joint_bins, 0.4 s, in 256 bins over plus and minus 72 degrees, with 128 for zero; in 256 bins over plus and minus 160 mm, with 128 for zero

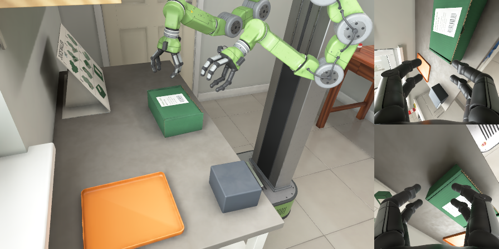R joints -17 -7 68 54 129 134 8, 541 -69 1009, 17 2 -99, -73 67 -11, 61, tips 18 -39 147, 18 38 147, -18 38 147, -18 -39 147. L joints -36 -46 41 124 -7 -99 74, 420 138 1049, 76 20 -62, -60 -16 -78, 60, tips 18 38 146, 18 -38 146, -18 -38 147, -18 38 146. Torso joints 789. Base. Camera 814 953 1506, -28 -75 -59, -94 33 3

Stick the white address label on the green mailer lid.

141 119 135 135 133 122 119 122 128 128 128 128 128 128 128 128 128 128 128 128 135 131 130 129 130 120 132 122 128 128 128 128 128 128 128 128 128 128 128 128 129 128 128 128
